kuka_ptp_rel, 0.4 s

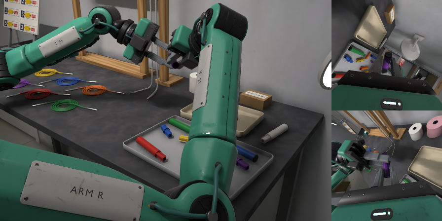R joints 56 41 -27 92 -86 81 3, 678 -221 181, 29 77 -57, 63 -60 -49, 18. L joints 69 4 -54 80 -114 54 -85, 702 -193 175, 35 -82 -45, 35 -33 87, 24. Torso joints 470. Camera 52 -691 435, 70 56 -45, 62 -78 -1

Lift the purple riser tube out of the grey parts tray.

R: PTP_REL {A1 -0.06, A2 0.06, A3 0.07, A4 0.02, A5 0.08, A6 -0.01, A7 0.00}
R: GRIP(30.1)
L: GRIP(0.0)
